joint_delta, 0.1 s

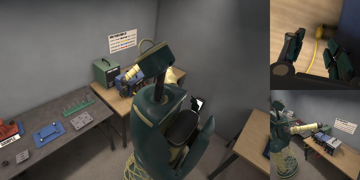R joints 116 46 34 116 -100 -47 75, 669 -288 76, 15 -2 -99, -12 -99 0, 53. Torso joints 780. Base. Camera -216 487 1124, 51 -57 -64, -74 -68 1

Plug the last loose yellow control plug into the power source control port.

R488491497489500494498487 B500500500
